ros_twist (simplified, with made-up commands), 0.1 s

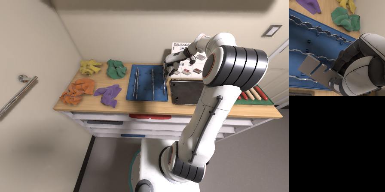R 647 -2 999, 2 0 -100, 36 93 1, 0, tips 21 56 176, 34 77 178, 8 76 178, -15 60 80, -31 60 72. Base. Head 3 53. Camera 16 160 1535, 60 3 -80, 5 -100 0

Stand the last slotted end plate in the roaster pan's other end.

twist: {linear: {x: -0.131, y: -0.128, z: 0.003}, angular: {x: 0.00, y: 0.03, z: 0.68}}
gripper: {position: 0.000}
thumb: {thumb_x: 0.000, thumb_y: 0.000, thumb_z: 0.000}
index: {index_x: 0.000, index_y: 0.000, index_z: 0.000}
middle: {middle_x: 0.000, middle_y: 0.000, middle_z: 0.000}
ring: {ring_x: 0.000, ring_y: 0.000, ring_z: 0.000}
little: {little_x: 0.000, little_y: 0.000, little_z: 0.000}
cmd_vel: {linear: {x: 0.000, y: 0.000}, angular: {z: 0.00}}
head: {pan: 0.00, tilt: 0.00}
